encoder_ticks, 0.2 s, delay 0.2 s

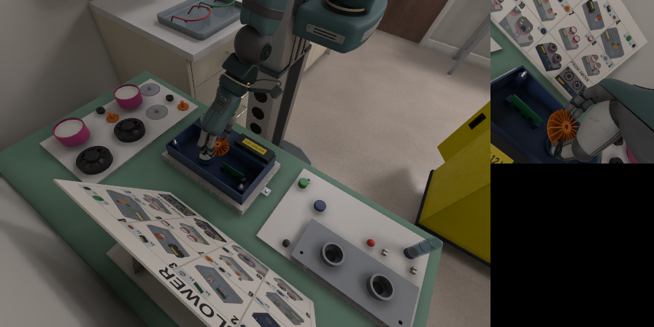R joints 99 40 122 -19 -10, -9 -503 107, -10 0 -99, -2 -100 0, 51, tips 15 13 124, 24 79 126, 7 79 125. Torso joints 738. Base. Camera 244 -793 563, -29 50 -81, 82 57 6
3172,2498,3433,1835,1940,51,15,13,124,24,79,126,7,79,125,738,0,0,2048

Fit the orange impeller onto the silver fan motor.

3218,2556,3393,1814,1939,36,15,24,123,24,73,125,7,73,124,738,0,0,2048
